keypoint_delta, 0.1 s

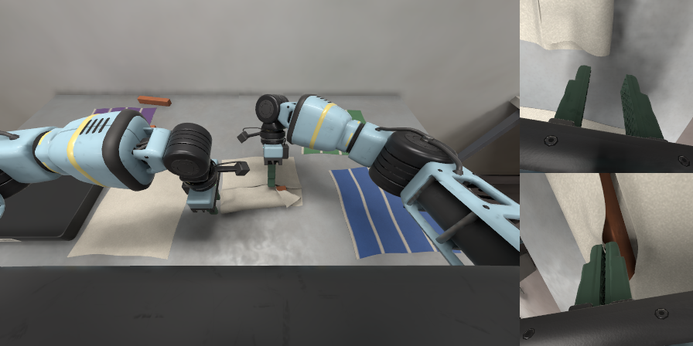R 34 462 290, 0 84 -54, 0 54 84, 2. L -119 438 208, 0 100 1, 0 1 -100, 31. Base. Head 0 55. Camera 1313, 0 82 57, 100 0 0

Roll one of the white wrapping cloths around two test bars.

R500511513500488488500486479 L500500500 B500500500 E500500
